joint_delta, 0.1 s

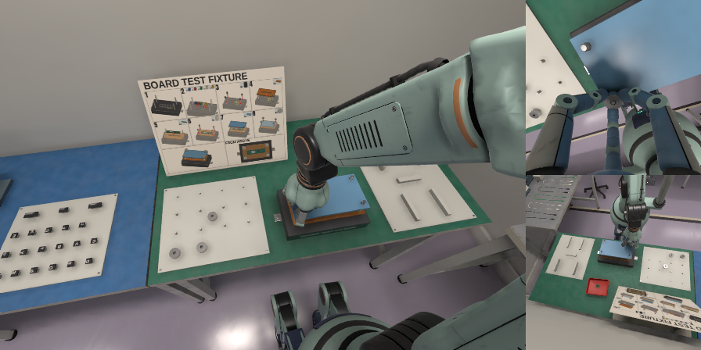R joints -12 -4 136 -4 38 158, 278 59 115, -1 0 -100, -80 -60 1, 20, tips 0 -18 146, 15 8 145, -17 9 146. Torso joints 165. Base. Head -10 56. Camera 51 198 643, 55 -10 -83, -17 -98 0

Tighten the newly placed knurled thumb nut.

R499498501499501464487t500502499i497499499m503498499 B500500500
